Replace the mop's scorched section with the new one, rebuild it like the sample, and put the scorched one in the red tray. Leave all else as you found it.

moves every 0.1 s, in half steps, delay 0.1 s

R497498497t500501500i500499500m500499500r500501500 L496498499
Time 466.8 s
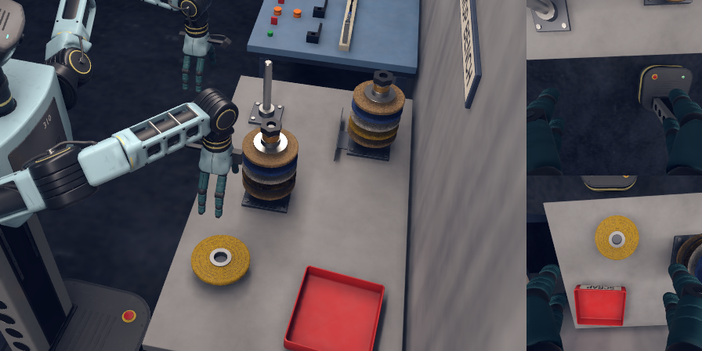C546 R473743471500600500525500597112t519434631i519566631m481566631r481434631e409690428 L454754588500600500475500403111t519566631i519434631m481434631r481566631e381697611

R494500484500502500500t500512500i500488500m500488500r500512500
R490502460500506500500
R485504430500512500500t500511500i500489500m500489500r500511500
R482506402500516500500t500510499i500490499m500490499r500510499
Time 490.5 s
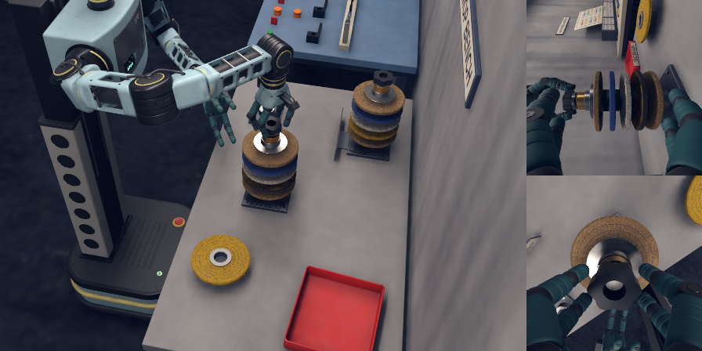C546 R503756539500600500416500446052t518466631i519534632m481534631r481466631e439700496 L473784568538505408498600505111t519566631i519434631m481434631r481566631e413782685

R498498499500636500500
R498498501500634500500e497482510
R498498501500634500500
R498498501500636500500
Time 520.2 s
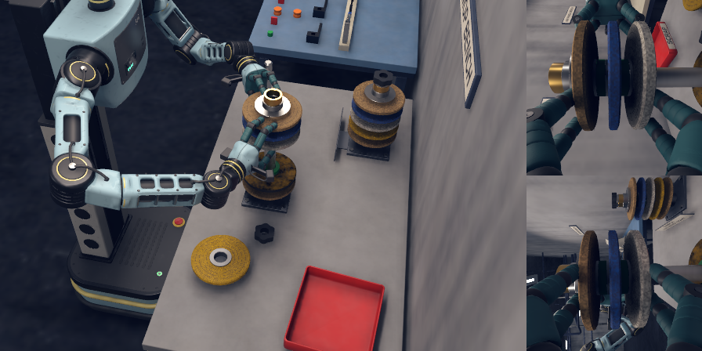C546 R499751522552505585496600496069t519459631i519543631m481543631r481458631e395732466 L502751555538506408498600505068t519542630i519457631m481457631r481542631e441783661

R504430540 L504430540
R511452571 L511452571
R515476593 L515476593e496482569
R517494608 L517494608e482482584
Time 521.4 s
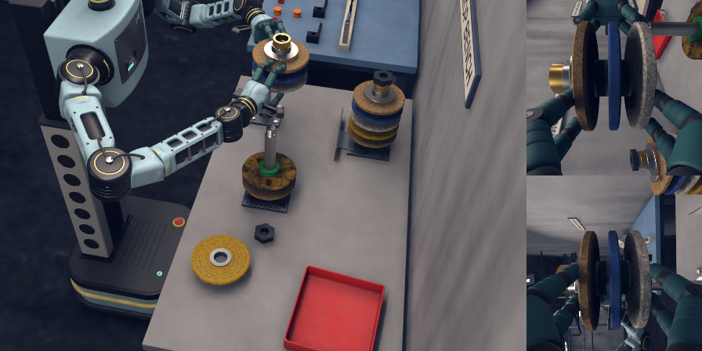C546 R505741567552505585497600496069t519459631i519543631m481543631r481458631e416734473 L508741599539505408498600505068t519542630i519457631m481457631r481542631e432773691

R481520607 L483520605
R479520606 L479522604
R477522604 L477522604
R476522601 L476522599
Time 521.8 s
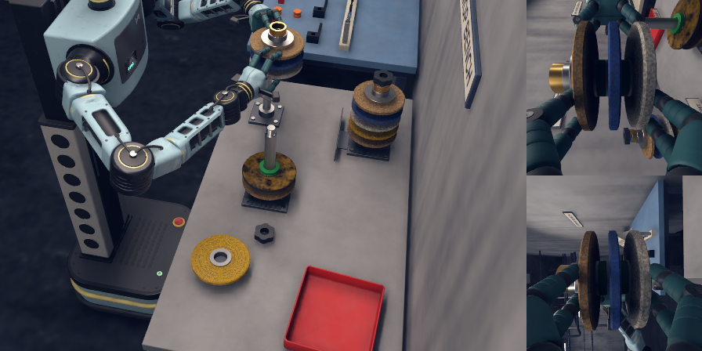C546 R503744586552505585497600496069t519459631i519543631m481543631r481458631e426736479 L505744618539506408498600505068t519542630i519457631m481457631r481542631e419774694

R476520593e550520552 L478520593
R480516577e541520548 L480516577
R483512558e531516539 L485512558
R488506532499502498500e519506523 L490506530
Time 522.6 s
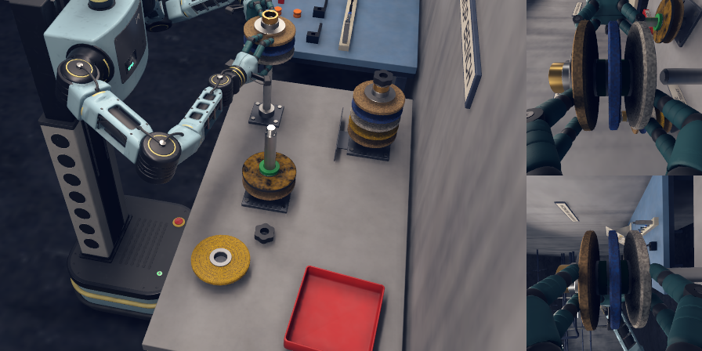C546 R499750607552505585497600496069t519459631i519543631m481543631r481458631e437741491 L501750640538505408498600505068t519542630i519457631m481457631r481542631e409775694

R498498499 L496498499
R496510499 L496508499
R497524497 L495522497
R495540497 L495538497
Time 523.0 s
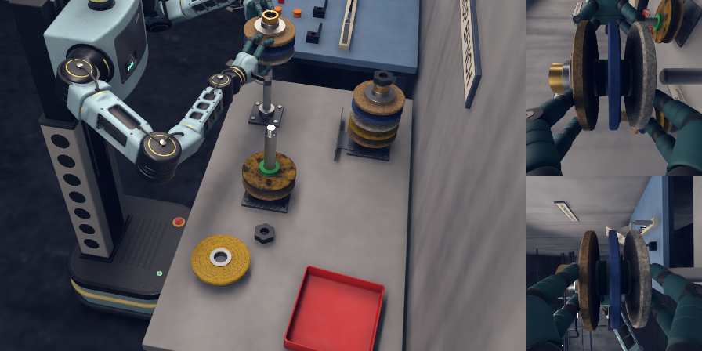C546 R499750607552505585497600496069t519459631i519543631m481543631r481458631e437741491 L501750640538505408498600505068t519542630i519457631m481457631r481542631e409776693

R495550497 L495550497
R497562497 L495562497
R497568497 L495568497
R497574497 L497572497
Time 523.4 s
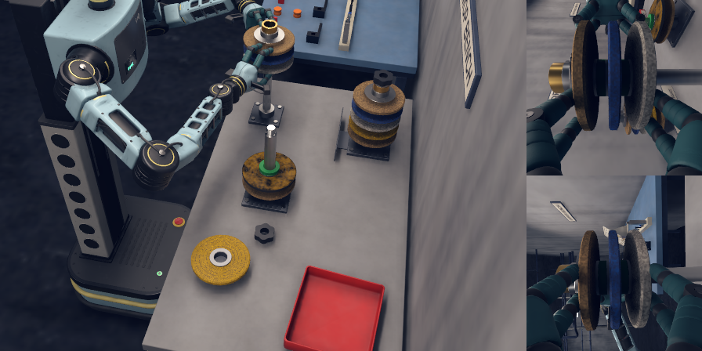C546 R498759607552505585497600496069t519459631i519543631m481543631r481458631e434749492 L501759640538505408498600505068t519542630i519457631m481457631r481542631e406778690

R496574499 L496572499
R496574499 L496574499
R496574499 L496572499
R496574499 L495572497
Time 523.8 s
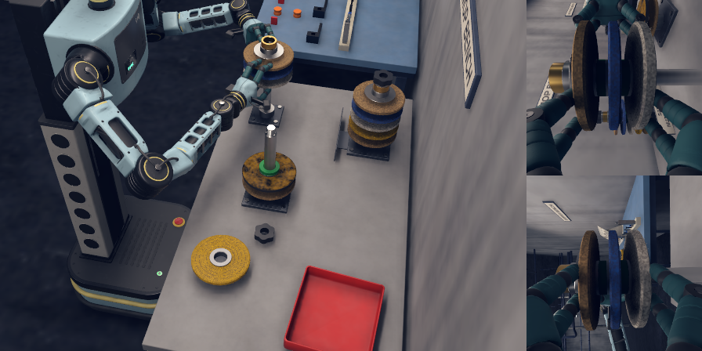C546 R498772607552505585497600496069t519459631i519543631m481543631r481458631e428762496 L501773640538505408498600505068t519542630i519457631m481457631r481542631e404781686

R496574499 L495572497e500508485
R497574497 L497574497e503508488
R496574499 L496572499
R496572499 L496570499
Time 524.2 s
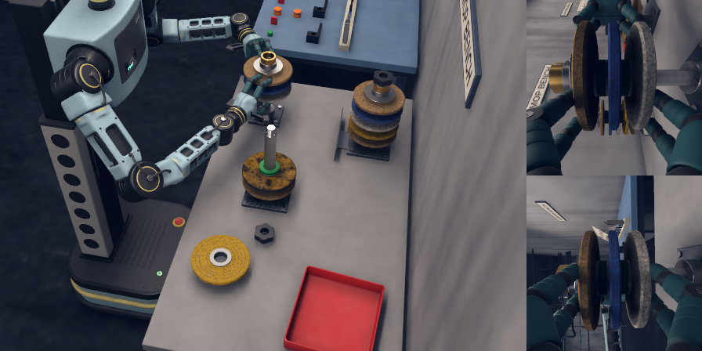C546 R498786607552505585497600496069t519459631i519543631m481543631r481458631e420773502 L501786640538505408498600505068t519542630i519457631m481457631r481542631e403782683

R496566499 L496564499
R497554497 L497552497
R497540497 L497540497
R496530499 L497528497
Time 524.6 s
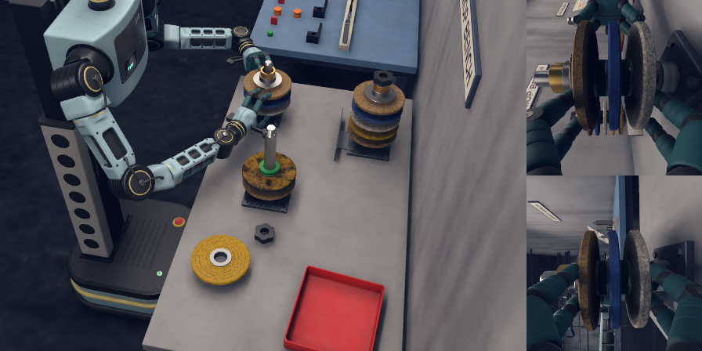C546 R498799607552505585497600496069t519459631i519543631m481543631r481458631e414781509 L501799640538505408498600504068t519542630i519457631m481457631r481542631e405784680

R496522499 L496522499
R496512499
hold
hold
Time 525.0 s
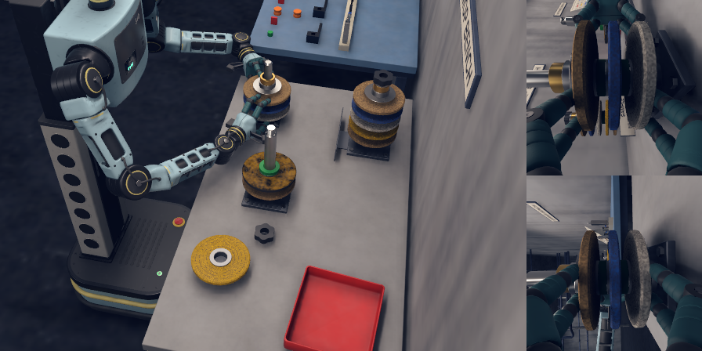C546 R498804607552505585497600496069t519459631i519543631m481543631r481458631e411783513 L501804640538505408498600505068t519542630i519457631m481457631r481542631e406785679

R498500499500500500500t500524496i500461491m500461491r500537491 L497500497t500474496i500538491m500539491r500462491
Rt500508499i500486499m500486499r500513499 Lt500491499i500514499m500514499r500486499
Rt500499500i500501500m500501500r500499500 Lt500501500i500499500m500499500r500501500
Rt500497500i500503500m500503500r500497500 Lt500503500i500497500m500497500r500503500
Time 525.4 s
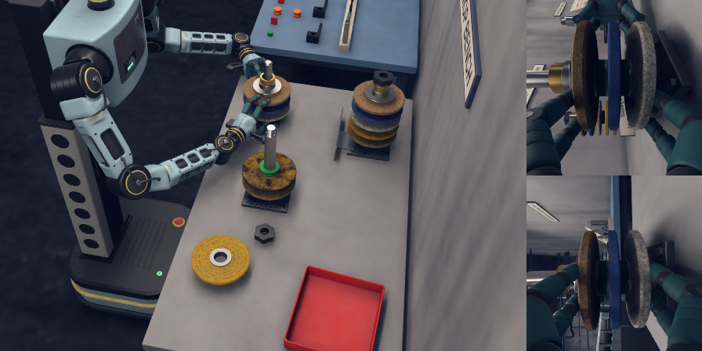C546 R498804607552505585497600496070t519457630i519544631m481544631r481457631e412783513 L501804640538505408498600505070t519543630i519456631m481456631r481543631e406785679

Rt500496500i500505500m500505500r500496500 Lt500505500i500495500m500495500r500505500
Li500497500
Ri500502500m500502500r500498500 Lr500502500
R499498498t500498500i500499500m500499500 L498498499m500499500
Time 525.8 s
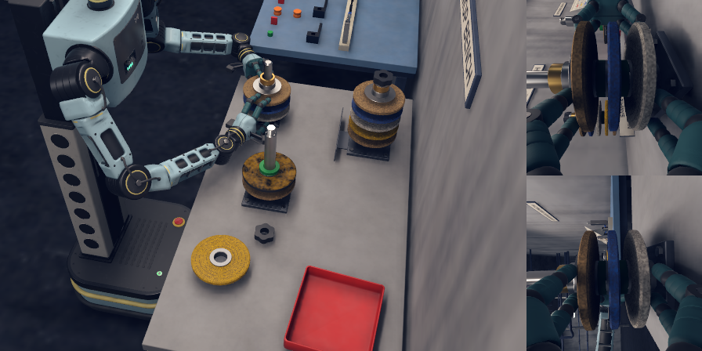C546 R498804607552505585497600496079t519453630i519548631m481548631r481453631e412783513 L501804639538505408498600505079t519548630i519452631m481452631r481548631e406785679

R497498497i500499500m500499500 L495498503t500500501m500501500
R484498492t500499501 L477498510m500501500
R468498488 L458498520
R453498482 L438496523501502498500
R445498480t500501500 L426494514501506496500
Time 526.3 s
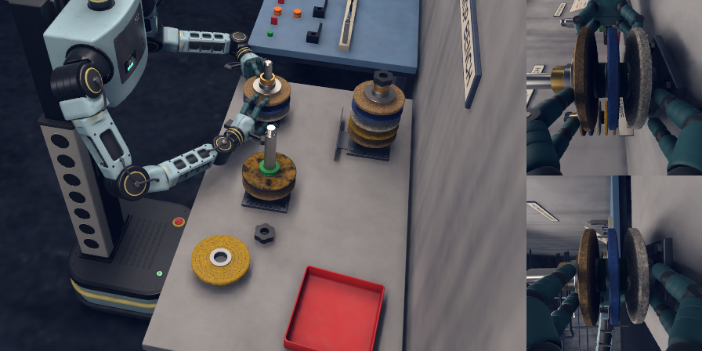C546 R496804606552505585497600496080t519452631i519548631m481548631r481453631e410783511 L498804641538505408498600505079t519548631i519452631m481452631r481548631e403784679

R444498477 L417494485504514491500
R443498473 L411494452508524486500e452486502
R437496465500504500500 L407492428511532480500e456484501
R429494457500506500500 L402492417512536476500e459484500
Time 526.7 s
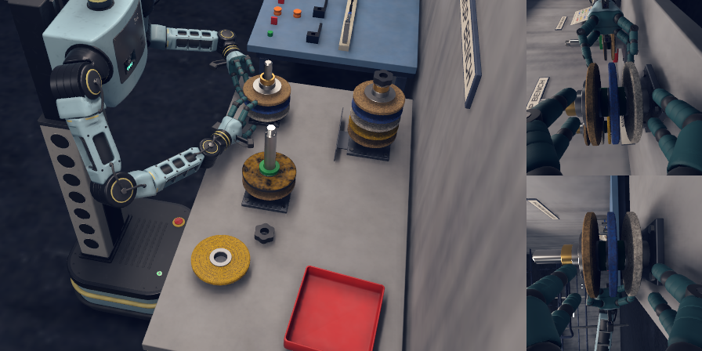C546 R487804602553505585497600495079t519453631i519548631m481548631r481453631e402783506 L484803640533506406503600508079t519548631i519452631m481452631r481548631e393782679

R425492447501508498500 L401492412512538476500
R431492439502508499500e413484461 L401492410512540476500
R446494430502508499500e418480464 L413488405512540476500
R462494424502510499500e427478471 L426486402513538474500
